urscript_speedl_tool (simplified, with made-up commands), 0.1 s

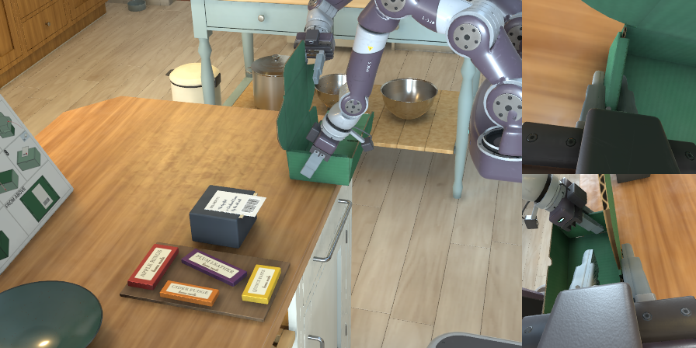R 77 794 1793, -23 52 -83, -96 3 28, 30. L 65 950 1605, -46 88 14, 29 -1 96, 13. Base. Camera 983, -3 51 86, 100 5 0

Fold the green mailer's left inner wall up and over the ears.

right: speedl(in_tool([0.000, 0.000, 0.000, 0.00, 0.00, 0.00]), a=5)
right: rq_move(174)
left: speedl(in_tool([0.000, 0.000, 0.000, 0.00, 0.00, 0.00]), a=5)
left: rq_move(236)
set_base([0.000, 0.000, 0.00])
